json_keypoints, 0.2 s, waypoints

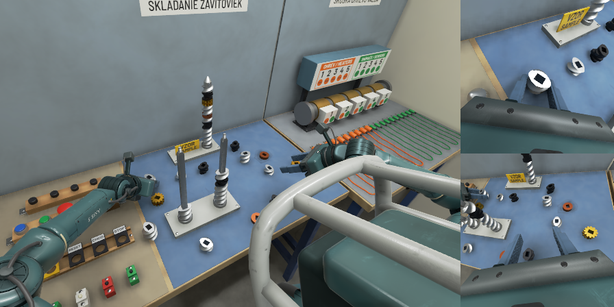R 449 -292 145, 71 29 -64, 38 -93 0, 62. L 675 100 18, 57 -49 -66, -65 -76 0, 39. Base. Camera 61 175 651, 65 -41 -64, -48 -87 7
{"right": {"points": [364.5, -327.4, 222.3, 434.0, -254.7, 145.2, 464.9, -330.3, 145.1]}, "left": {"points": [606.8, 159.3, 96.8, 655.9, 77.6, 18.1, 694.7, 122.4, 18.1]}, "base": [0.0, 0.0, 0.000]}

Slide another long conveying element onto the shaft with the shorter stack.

{"right": {"points": [364.5, -327.3, 222.3, 434.0, -254.6, 145.2, 465.0, -330.2, 145.1]}, "left": {"points": [606.8, 159.4, 96.9, 668.6, 92.5, 18.1, 681.9, 107.8, 18.1]}}
